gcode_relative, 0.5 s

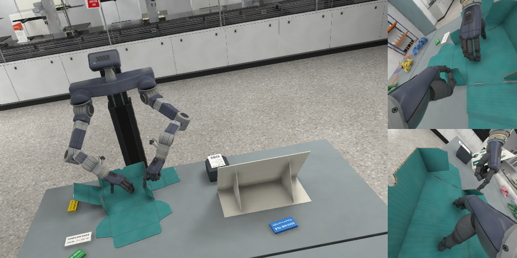R 568 -63 814, 3 3 -100, 26 96 3, 96, tips 15 -13 123, 21 106 124, 4 107 125, -12 107 121, -28 104 102. L 631 127 869, 1 -1 -100, -55 84 -1, 0, tips 33 -78 94, 28 -108 121, 5 -40 64, -10 -38 59, -22 -38 55. Base. Camera 2021 159 1932, -86 13 -50, 23 96 -14

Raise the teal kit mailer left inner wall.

T1 G91 G1 X0.1 Y0.3 Z0.0 A0.0 B0.0 C0.0 S88.8
T1 M100 (thumb) -1.0 0.6 0.5
T1 M100 (middle) 0.1 -1.0 -0.7
T2 G91 G1 X-35.2 Y83.7 Z16.9 A-2.9 B-1.6 C-3.5 S0.0
T2 M100 (index) 0.5 -1.0 -0.8
